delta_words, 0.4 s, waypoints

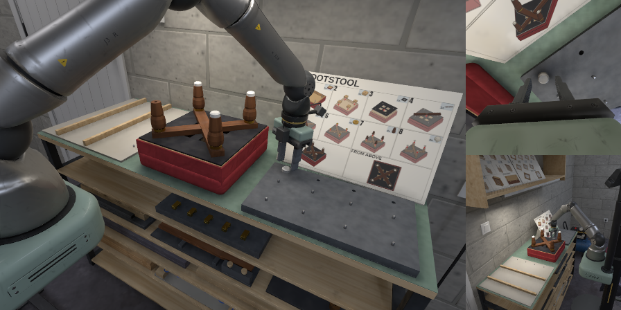R 168 402 655, 0 100 0, 51 0 -86, 48. Base. Camera 457, 1 51 86, 100 -2 0

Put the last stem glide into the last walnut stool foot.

R left 1 down 19 near 1
